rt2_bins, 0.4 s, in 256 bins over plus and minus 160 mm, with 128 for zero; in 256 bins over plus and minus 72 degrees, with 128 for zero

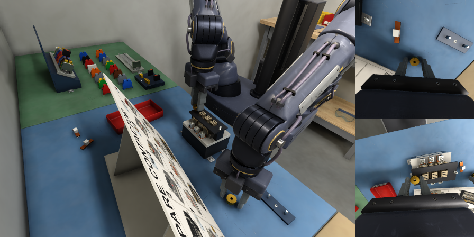R 409 -7 119, 0 0 -100, 25 97 0, 25. L 528 239 21, 0 0 -100, -16 99 0, 37. Camera 834 342 479, -55 -56 -61, -74 67 5

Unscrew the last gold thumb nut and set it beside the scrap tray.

0 128 128 128 128 127 219 209 128 128 128 128 128 128 168
